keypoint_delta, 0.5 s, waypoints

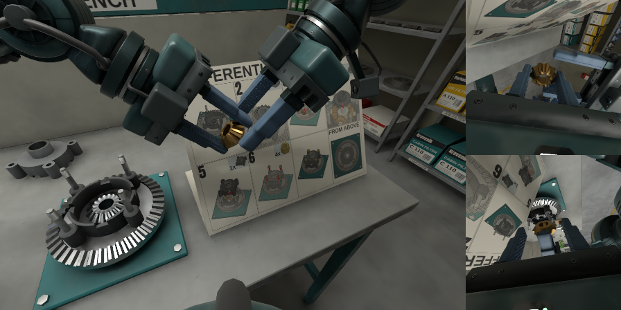R 16 149 241, -63 77 -11, 18 1 -98, 62. L -3 157 238, 75 65 13, 64 -76 11, 42. Base. Camera 374, 0 64 77, 100 0 0

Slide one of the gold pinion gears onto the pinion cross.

R488514498500501500500501500 L500500500494507499506493501 B500500500
